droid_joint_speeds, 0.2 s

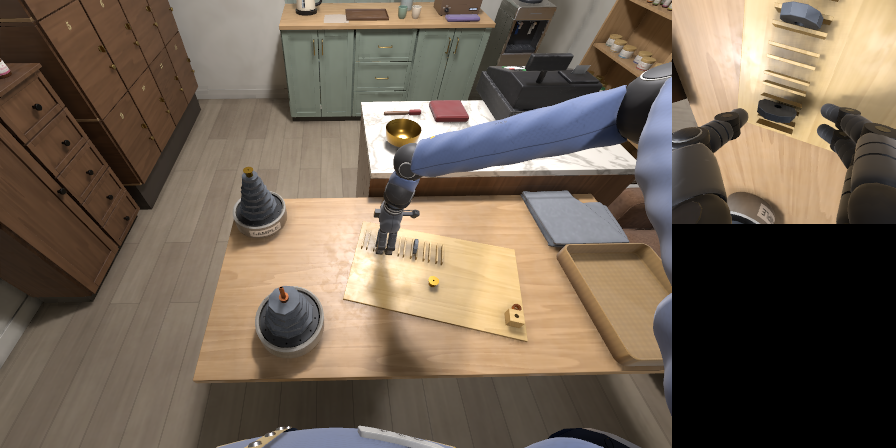R joints 88 32 -123 98 -50 -16 -23, 781 -163 897, 20 4 -98, -98 6 -20, 95, tips 0 -60 177, 15 58 178, -15 58 178. Torso joints 916. Base. Head 0 50. Camera 135 -6 1727, 64 0 -77, 0 -100 0

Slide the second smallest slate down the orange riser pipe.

[-0.10, -0.06, -0.08, -0.15, 0.14, 0.00, -0.08, 0.37, 0.000, 0.000, 0.000, 0.000, 0.000, 0.000, 0.000, 0.000, 0.000, -0.004, 0.000, 0.000, 0.00, 0.00, 0.00]
